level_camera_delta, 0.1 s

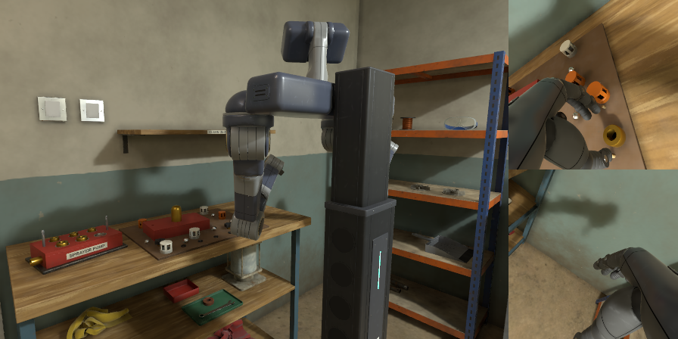R 532 285 1444, 0 100 0, -67 0 74, 96, tips 15 -12 123, 21 106 124, 4 106 125, -13 107 122, -28 104 102. L -11 339 1213, 0 100 0, 81 0 -59, 47, tips 15 -16 124, 24 -78 126, 6 -77 125, -10 -40 66, -21 -39 59. Base. Camera 398, 0 13 99, 100 0 0

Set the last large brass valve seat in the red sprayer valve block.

R500500500500500500500 L506504504500500500499t500499500i500501500m500501500r500500500l500500500 B500500500
